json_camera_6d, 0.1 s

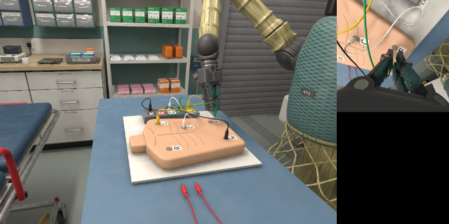R 170 -22 841, 9 99 10, 93 -12 35, 11. Base. Camera 435, 3 -92 -40
{"arm": {"position": [0.170, -0.022, 0.841], "rotation": [-0.362, -0.057, 0.930, 0.928, -0.119, 0.354], "gripper": 0.011}, "base": [0.000, 0.000, 0.000]}

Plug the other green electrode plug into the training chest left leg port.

{"arm": {"position": [0.169, -0.021, 0.846], "rotation": [-0.362, -0.058, 0.931, 0.928, -0.119, 0.353], "gripper": 0.000}, "base": [0.000, 0.000, 0.000]}
